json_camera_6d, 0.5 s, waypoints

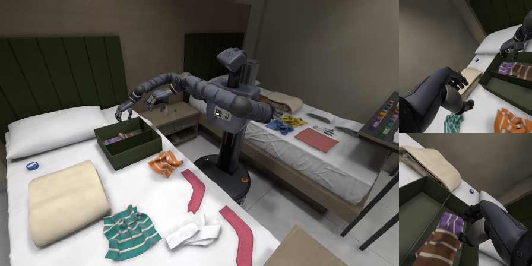R -498 -83 1248, -19 86 47, -75 18 -64, 32, tips 15 23 124, 21 70 126, 4 71 125, -12 71 121, -28 73 109. L -227 -129 994, -32 81 49, 93 17 32, 38, tips 15 -20 124, 21 -73 125, 4 -73 125, -13 -74 122, -27 -76 109. Base. Camera 1437, 7 -83 -56
{"right": {"position": [-0.498, -0.083, 1.248], "rotation": [0.634, 0.469, -0.615, -0.751, 0.182, -0.635], "gripper": 0.032, "thumb": [0.015, 0.023, 0.124], "index": [0.021, 0.070, 0.126], "middle": [0.004, 0.071, 0.125], "ring": [-0.012, 0.071, 0.121], "little": [-0.028, 0.073, 0.109]}, "left": {"position": [-0.227, -0.129, 0.994], "rotation": [-0.177, -0.561, 0.809, 0.930, 0.174, 0.324], "gripper": 0.038, "thumb": [0.015, -0.020, 0.124], "index": [0.021, -0.073, 0.125], "middle": [0.004, -0.073, 0.125], "ring": [-0.013, -0.074, 0.122], "little": [-0.027, -0.076, 0.109]}, "base": [0.000, 0.000, 0.000]}

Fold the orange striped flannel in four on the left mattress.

{"right": {"position": [-0.485, -0.100, 1.238], "rotation": [0.644, 0.465, -0.608, -0.751, 0.231, -0.619], "gripper": 0.033, "thumb": [0.015, 0.023, 0.124], "index": [0.021, 0.070, 0.125], "middle": [0.004, 0.071, 0.125], "ring": [-0.012, 0.071, 0.121], "little": [-0.028, 0.073, 0.109]}, "left": {"position": [-0.227, -0.129, 0.994], "rotation": [-0.177, -0.561, 0.808, 0.930, 0.174, 0.324], "gripper": 0.038, "thumb": [0.015, -0.020, 0.124], "index": [0.021, -0.074, 0.125], "middle": [0.004, -0.073, 0.125], "ring": [-0.013, -0.074, 0.122], "little": [-0.027, -0.076, 0.109]}, "base": [0.000, 0.000, 0.000]}
